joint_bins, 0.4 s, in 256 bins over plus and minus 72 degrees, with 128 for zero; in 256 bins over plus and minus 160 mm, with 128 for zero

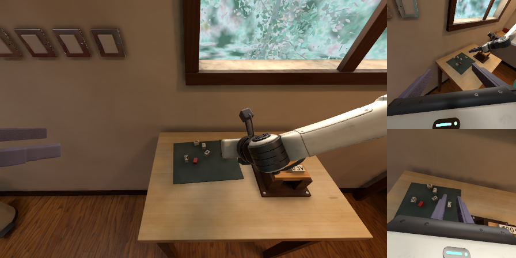R joints 105 37 -128 127 -148 67 110, 512 -152 919, 71 2 -71, 3 -100 0, 31. L joints -10 51 48 131 -74 86 -4, 376 293 1109, 56 -65 -51, -61 -74 28, 128. Torso joints 375. Base. Camera 152 -4 1348, 72 -3 -70, -4 -100 0

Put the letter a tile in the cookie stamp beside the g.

116 137 137 119 122 103 95 62 128 128 128 128 128 128 128 255 128 128 128 128
